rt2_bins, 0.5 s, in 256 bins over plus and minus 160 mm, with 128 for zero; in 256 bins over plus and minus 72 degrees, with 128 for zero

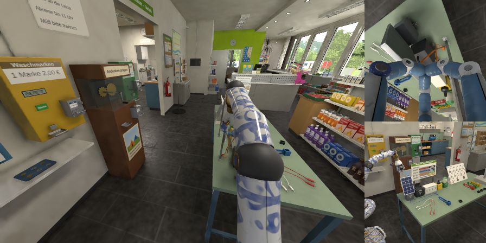R 575 -119 1097, 13 -18 -97, 96 28 7, 0, tips 0 -8 133, 7 4 133, -8 4 133. Base. Camera 32 150 1448, 90 -1 -45, -1 -100 0

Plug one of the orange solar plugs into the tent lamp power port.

0 128 128 163 128 128 128 255 128 128 128 128 128 128 128 128 128 128 128 128
